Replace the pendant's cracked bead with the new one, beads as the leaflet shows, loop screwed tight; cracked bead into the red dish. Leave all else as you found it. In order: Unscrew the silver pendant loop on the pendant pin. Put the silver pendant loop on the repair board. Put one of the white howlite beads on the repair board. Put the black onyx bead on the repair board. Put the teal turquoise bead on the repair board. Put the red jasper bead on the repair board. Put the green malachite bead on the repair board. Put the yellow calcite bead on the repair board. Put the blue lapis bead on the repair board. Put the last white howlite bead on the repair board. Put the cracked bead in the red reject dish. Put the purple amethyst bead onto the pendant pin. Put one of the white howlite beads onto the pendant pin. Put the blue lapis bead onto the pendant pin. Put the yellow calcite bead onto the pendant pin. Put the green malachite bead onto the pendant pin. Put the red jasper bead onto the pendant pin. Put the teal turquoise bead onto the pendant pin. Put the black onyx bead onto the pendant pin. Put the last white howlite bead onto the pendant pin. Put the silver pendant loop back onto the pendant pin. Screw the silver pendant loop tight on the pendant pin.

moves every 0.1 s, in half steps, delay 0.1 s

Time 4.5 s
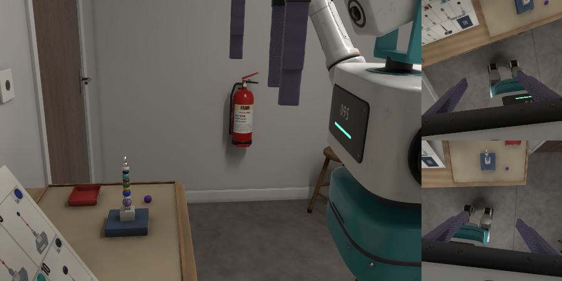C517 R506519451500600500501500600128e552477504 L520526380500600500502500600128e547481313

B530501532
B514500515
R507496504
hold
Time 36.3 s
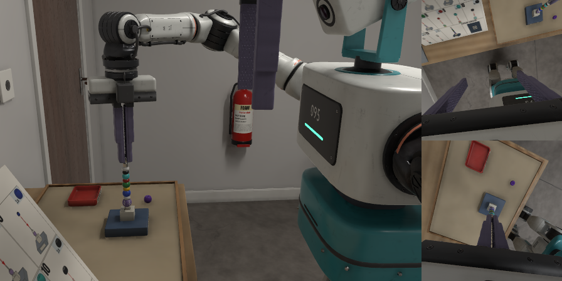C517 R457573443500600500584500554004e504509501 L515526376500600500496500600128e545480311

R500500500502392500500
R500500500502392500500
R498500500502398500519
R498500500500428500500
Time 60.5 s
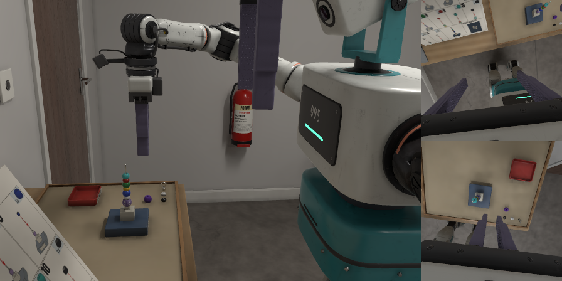C517 R462573453500600501488500599023e508514511 L515526376500600500496500600128e545480311

R467498437
R478504460e484494463
R490506481
R497502495
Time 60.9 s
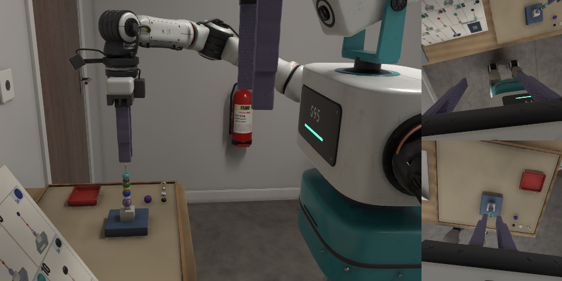C517 R457573443500600501488499599023e503513501 L514526376500600500496500600128e545481311

hold
hold
R500514500
R500530500
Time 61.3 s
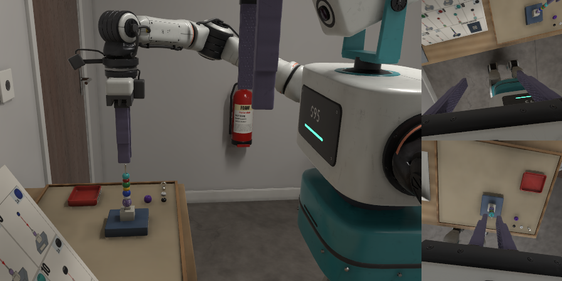C517 R457574443500600500488500599023e503513502 L515526376500600500496500600128e545481311

R500542502
R500544502
R500530500
R500512500
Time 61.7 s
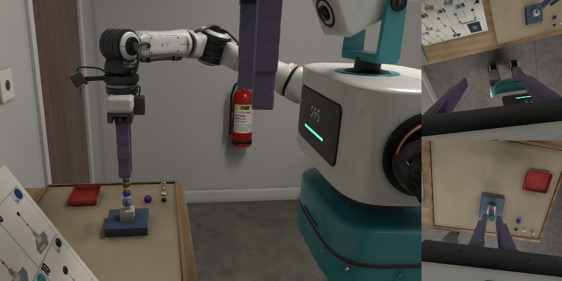C517 R457582443500600500488500599023e502517503 L514526376500600500496500600128e545481311

R500504498
hold
hold
R500500500500500500489
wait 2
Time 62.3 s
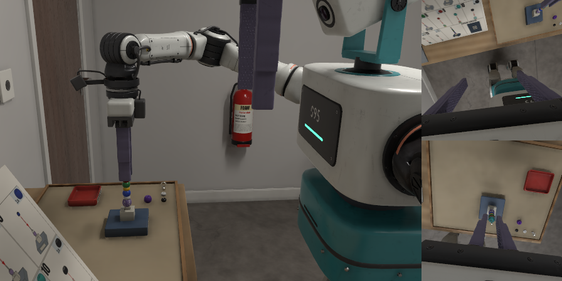C517 R457583443500600500488500599023e502517503 L515526376500600500496500600128e545481311

hold
hold
hold
R500498500
R500488500
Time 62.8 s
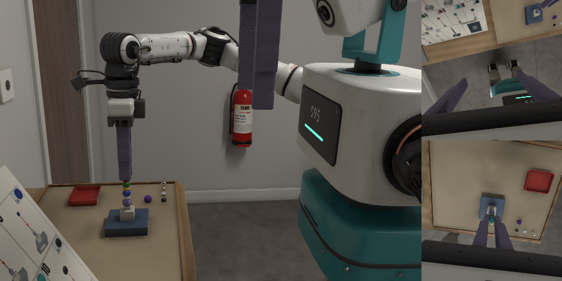C517 R457583443500600500488500599015e502517503 L515526376500600500496500600128e545481311

R500474500
R500456500
R500446500
R502454502
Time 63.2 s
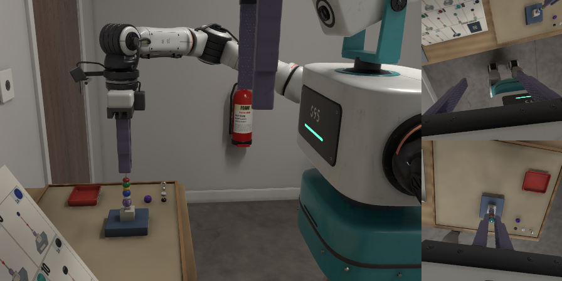C517 R457576443500600500488500599015e502514502 L514526376500600500496500600128e545481311

R505470507e509482504
R518488527e518490527
R534504547e529502552
R544526559
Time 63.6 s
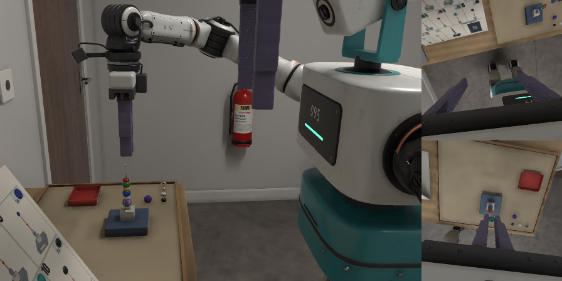C517 R460570447499600500488500599015e507512508 L514526376500600500496500600128e545481311

R547546562
R544562559
R537572552
R530580540
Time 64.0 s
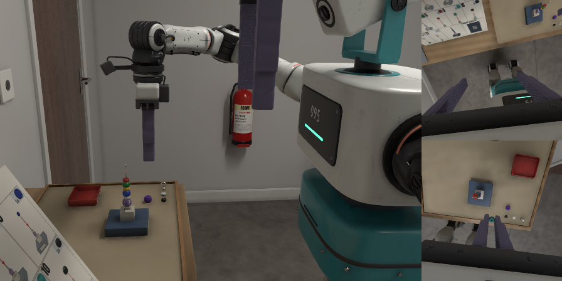C517 R469582460499600500488500599015e515520522 L515526376500600500496500600128e545481311

R523588532e520532531
R514592520
R508590510
R503576505
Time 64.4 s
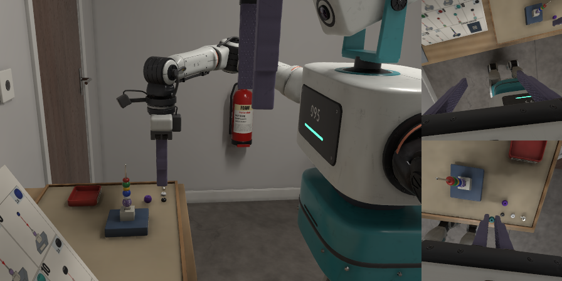C517 R474601466500600500488500599015e517527527 L515526376500600500496500600128e545480311

R500556502498500500510
R500532500498500502508
R500512500500500502500
hold
